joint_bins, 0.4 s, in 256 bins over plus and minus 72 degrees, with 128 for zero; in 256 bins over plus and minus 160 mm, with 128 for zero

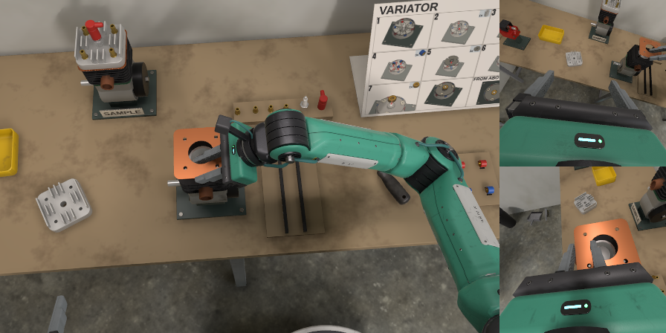R joints 64 29 -48 105 -110 73 2, 640 -16 242, 38 66 -64, 87 -49 1, 30. L joints 50 61 -8 124 -104 92 21, 546 352 363, 72 -29 -63, -38 -93 -1, 110. Torso joints 556. Base. Camera 305 87 1113, 31 -20 -93, -55 -83 -1

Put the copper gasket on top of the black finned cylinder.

127 128 127 128 127 127 127 1 128 128 128 128 128 128 128 255 128 128 128 128
